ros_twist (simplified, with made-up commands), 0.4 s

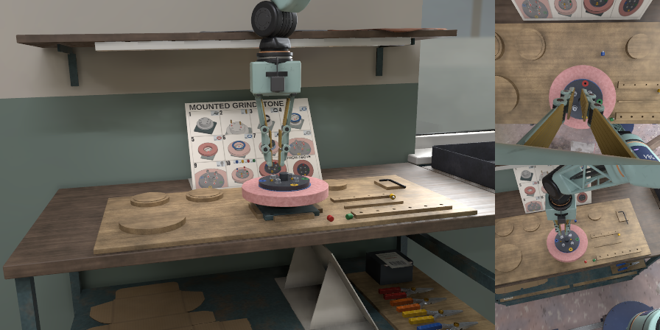R 614 405 148, 0 1 -100, -16 -99 -1, 18. Base. Camera -510 732 381, 95 -21 -21, -23 -97 -3

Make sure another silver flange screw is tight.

twist: {linear: {x: -0.001, y: -0.079, z: -0.017}, angular: {x: 0.00, y: 0.01, z: 0.78}}
gripper: {position: 0.018}
cmd_vel: {linear: {x: 0.000, y: 0.000}, angular: {z: 0.000}}
